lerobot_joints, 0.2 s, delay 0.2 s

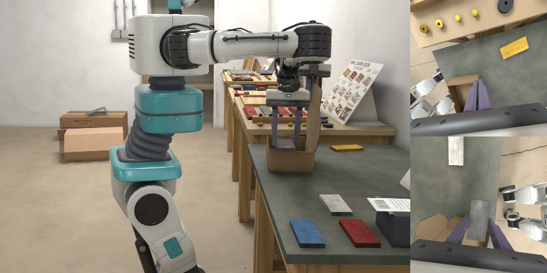R joints 94 38 -102 116 -91 80 8, 388 -136 895, 0 -1 -100, -93 36 0, 54. L joints 91 10 -85 41 -84 95 -80, 599 109 958, -11 -13 -99, 93 -36 -6, 2. Torso joints 366. Base. Camera -199 -1328 1225, 26 94 -23, 96 -26 0
{"right_j1.pos": 94.2, "right_j2.pos": 38.4, "right_j3.pos": -102.1, "right_j4.pos": 115.8, "right_j5.pos": -90.9, "right_j6.pos": 80.4, "right_j7.pos": 8.4, "right_grip.pos": 42, "left_j1.pos": 90.6, "left_j2.pos": 10.1, "left_j3.pos": -85.5, "left_j4.pos": 40.5, "left_j5.pos": -83.6, "left_j6.pos": 95.2, "left_j7.pos": -80.0, "left_grip.pos": 2, "t1.pos": 366.2, "forward.pos": 0.0, "left.pos": 0.0, "turn_left.pos": 0.0}

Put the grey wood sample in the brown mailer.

{"right_j1.pos": 92.4, "right_j2.pos": 21.1, "right_j3.pos": -99.4, "right_j4.pos": 98.9, "right_j5.pos": -89.0, "right_j6.pos": 81.3, "right_j7.pos": 8.8, "right_grip.pos": 34, "left_j1.pos": 90.7, "left_j2.pos": 9.9, "left_j3.pos": -85.5, "left_j4.pos": 40.3, "left_j5.pos": -83.7, "left_j6.pos": 95.4, "left_j7.pos": -80.0, "left_grip.pos": 0, "t1.pos": 365.6, "forward.pos": 0.0, "left.pos": 0.0, "turn_left.pos": 0.0}
